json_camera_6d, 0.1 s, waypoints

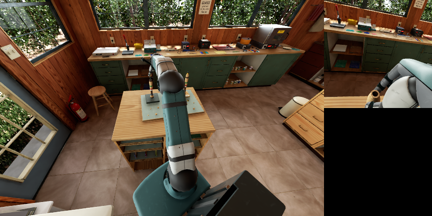R -98 -284 902, -45 49 75, 37 -66 65, 8, tips 16 31 124, 15 64 125, 7 45 63. Base. Camera 723, 0 -70 -71
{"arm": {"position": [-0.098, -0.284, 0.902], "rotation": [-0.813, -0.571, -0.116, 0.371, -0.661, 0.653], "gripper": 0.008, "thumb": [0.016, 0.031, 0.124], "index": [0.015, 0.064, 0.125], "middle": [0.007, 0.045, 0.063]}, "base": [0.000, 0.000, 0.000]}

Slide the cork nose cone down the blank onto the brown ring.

{"arm": {"position": [-0.097, -0.265, 0.921], "rotation": [-0.813, -0.571, -0.114, 0.371, -0.659, 0.655], "gripper": 0.000, "thumb": [0.016, 0.049, 0.118], "index": [0.018, 0.046, 0.119], "middle": [0.007, 0.045, 0.063]}, "base": [0.000, 0.000, -0.001]}
